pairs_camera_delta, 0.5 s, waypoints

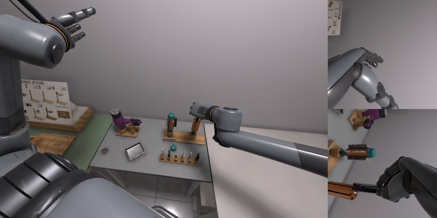R 182 20 619, 30 4 95, -89 -34 30, 1, tips 16 39 124, 24 57 125, 6 56 125, -13 42 57. L -261 -290 374, 42 -75 51, 83 10 -55, 96, tips 17 13 122, 29 -106 123, 6 -107 125, -18 -107 121. Base. Camera 761, 0 -71 -70

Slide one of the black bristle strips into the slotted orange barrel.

R: position x=+4 y=+2 z=+9 rotation rx=+1.3 ry=-3.6 rz=-0.2 grip=-1 thumb thumb_x=+2 thumb_y=+9 thumb_z=-3 index index_x=-1 index_y=-6 index_z=-2 middle middle_x=+0 middle_y=-3 middle_z=-1 ring ring_x=+0 ring_y=+1 ring_z=+0 | L: position x=+1 y=+0 z=+0 | base forward=+0 left=+0 turn_left=+0.0
